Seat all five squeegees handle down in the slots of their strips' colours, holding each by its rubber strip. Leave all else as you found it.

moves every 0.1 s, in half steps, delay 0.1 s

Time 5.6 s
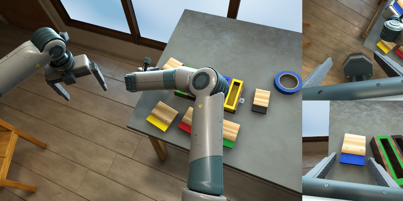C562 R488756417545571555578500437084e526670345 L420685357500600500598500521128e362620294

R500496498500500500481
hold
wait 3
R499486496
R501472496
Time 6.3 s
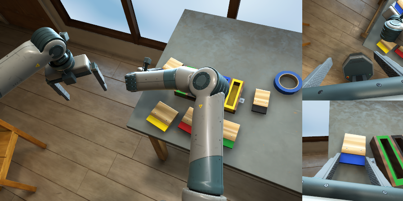C562 R488756417544571555578500437074e526670345 L420685357500600500598500521128e362620294

R505444495
R511420491
R525398483495506503500e531442480
R542390476488514510500e544436474
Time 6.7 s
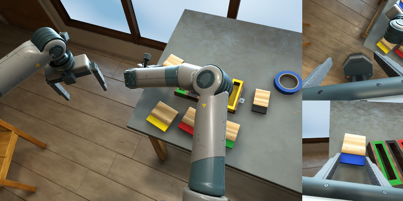C562 R489746416544571555578500437074e528665344 L420685357500600500598500521128e362620294

R553400471479526519500
R557416470472534528500
R559432466469540534500
R564442464469540536500
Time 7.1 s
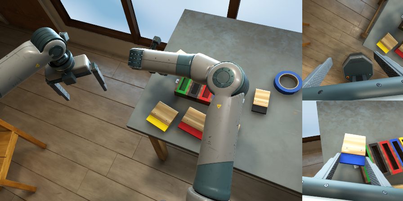C562 R498730411542583538567500426074e537655339 L420685357500600500598500521128e362620294

R568448463472540539500
R572454462474540541500
R575462458478540543500
R575468458480542544500
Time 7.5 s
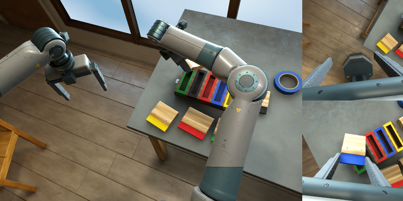C562 R510721405525596513547500412074e550654334 L420685357500600500598500521128e362620294

R577476458484542544500e584518459
R577480458486540544500
R575486458490540545500
R573490458491540547500
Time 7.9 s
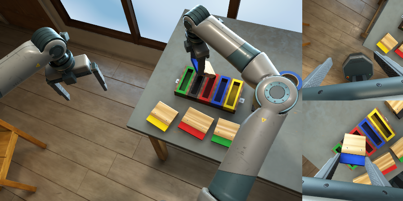C562 R524718398499600500523500403074e566657326 L420685357500600500598500521128e362620294

R570498459493540548500
R568502461497540550500
R562506464501542549500
R557508468503542549500
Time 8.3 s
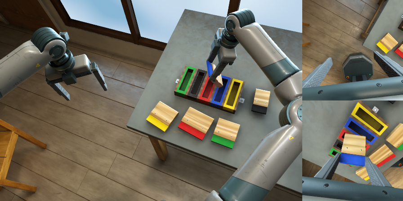C562 R537718392470595501498500400074e584665314 L420685357500600500598500521128e362620294

R549510470507542549500
R544514474509542548500
R533516478512538544500
R525516483511532536500
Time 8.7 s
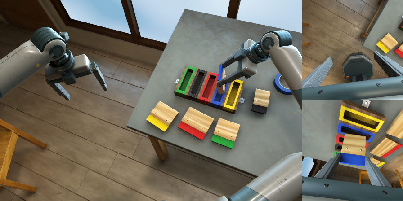C562 R546720387445582516472500404074e600677296 L420685357500600500598500521128e362620294

R516512488511522526500
R509510491506514517500
R503506494
hold
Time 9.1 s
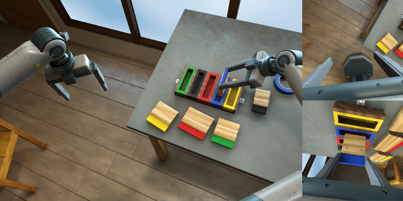C562 R549723385436571528459500409074e607683283 L420685357500600500598500521128e362620294

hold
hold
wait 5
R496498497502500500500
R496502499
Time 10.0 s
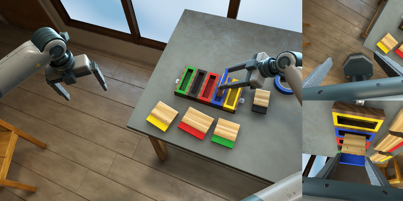C562 R549724385436571528459499409074e607684282 L420685357500600500598500521128e362620294

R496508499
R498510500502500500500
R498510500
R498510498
